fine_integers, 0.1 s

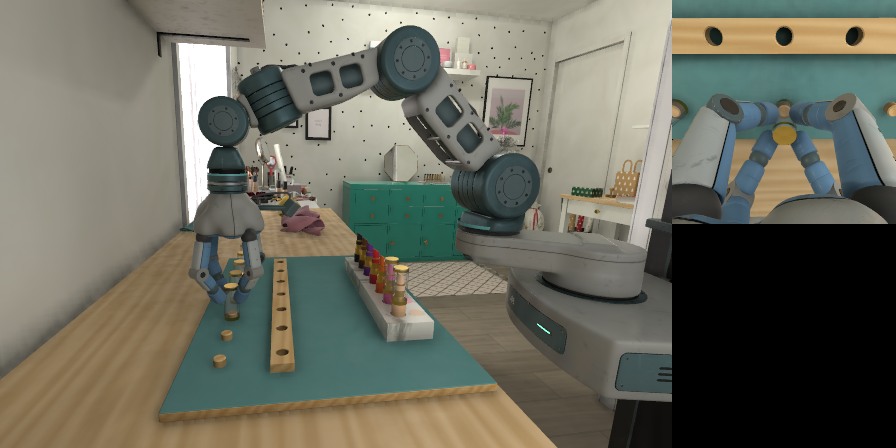R 660 64 63, 0 0 -100, 54 84 0, 23, tips 0 -20 158, 21 0 158, 0 22 157, -21 0 158. Base. Camera 466 597 282, 5 -98 -20, -100 -5 2
65977,6429,6250,-8874,-30130,-48,2325,0,-2013,15762,2073,0,15753,0,2212,15720,-2072,0,15756,0,0,0

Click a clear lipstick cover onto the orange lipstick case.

65973,6421,6242,-8875,-30129,-46,655,0,-1970,15672,2045,0,15667,0,1674,15727,-2042,0,15670,12,1,-5
